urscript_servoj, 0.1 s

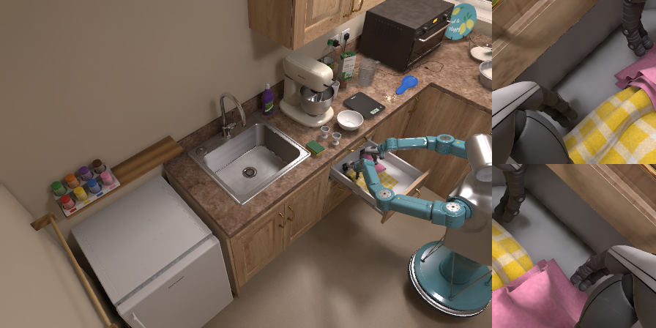R joints 95 3 -85 47 51 -52 50, 757 -22 648, -2 7 -100, 100 9 -2, 75, tips 15 2 124, 21 92 125, 4 92 125. L joints 93 22 -83 61 53 -51 46, 756 135 645, -2 -7 -100, -100 7 2, 75, tips 15 -2 124, 21 -92 125, 4 -92 125. Torso joints 83. Base. Camera 4 1466 2399, 54 -38 -75, -63 -78 -6
servoj([1.6577, 0.0604, -1.4898, 0.8201, 0.8945, -0.9138, 0.8769]) # right
rq_move(55) # right
set_thumb([0.015, 0.002, 0.124]) # right
set_index([0.021, 0.092, 0.125]) # right
set_middle([0.004, 0.092, 0.125]) # right
servoj([1.6224, 0.3788, -1.4455, 1.0694, 0.9217, -0.8948, 0.8010]) # left
rq_move(56) # left
set_thumb([0.015, -0.002, 0.124]) # left
set_index([0.021, -0.092, 0.125]) # left
set_middle([0.004, -0.092, 0.125]) # left
set_torso([0.083])
set_base([0.000, 0.000, 0.0000])

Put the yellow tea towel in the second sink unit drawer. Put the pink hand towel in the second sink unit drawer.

servoj([1.6580, 0.0536, -1.4875, 0.8034, 0.8984, -0.9081, 0.8655]) # right
rq_move(35) # right
set_thumb([0.015, -0.003, 0.124]) # right
set_index([0.021, 0.096, 0.125]) # right
set_middle([0.004, 0.096, 0.125]) # right
servoj([1.6231, 0.3718, -1.4440, 1.0546, 0.9260, -0.8908, 0.7917]) # left
rq_move(35) # left
set_thumb([0.015, 0.003, 0.124]) # left
set_index([0.021, -0.096, 0.125]) # left
set_middle([0.004, -0.096, 0.125]) # left
set_base([0.000, 0.000, 0.0001])
